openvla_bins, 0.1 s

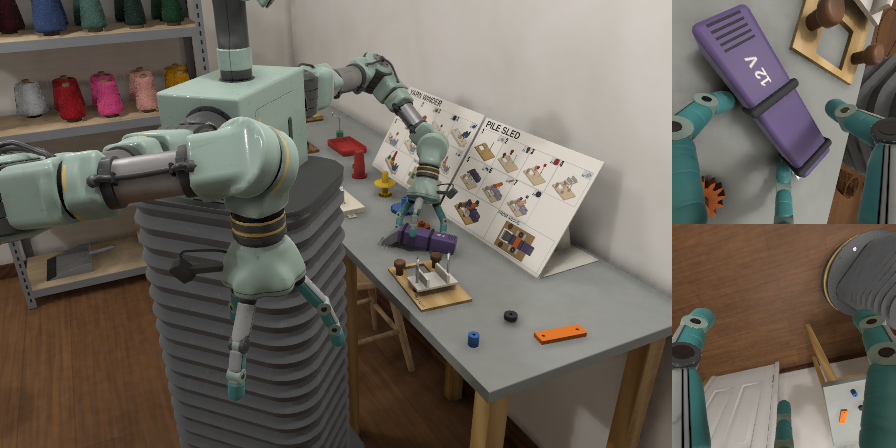R -80 146 712, 3 90 44, 37 -42 83, 142, tips 0 -82 147, 71 41 147, -71 41 147. L 209 28 1524, -20 98 -8, -28 -13 -95, 98, tips 0 54 146, 56 -28 145, -46 -27 147. Base. Camera 732, -3 -90 -44

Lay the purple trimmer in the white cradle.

128 128 128 128 128 128 255 128 128 128 128 128 128 128 128 128 128 128 129 143 130 121 176 128 128 128 126 127 128 128 128 128 128 128 128
